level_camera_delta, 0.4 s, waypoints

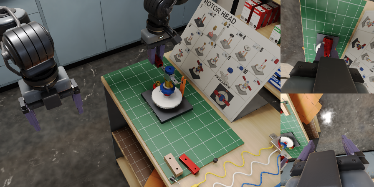R -199 492 364, 0 100 0, -88 0 -48, 94. L 52 601 695, 0 100 0, 88 0 47, 22. Base. Camera 1619, 0 75 66, 100 0 0

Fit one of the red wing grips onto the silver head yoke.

R500500500 L501500499500500500478 B500500500
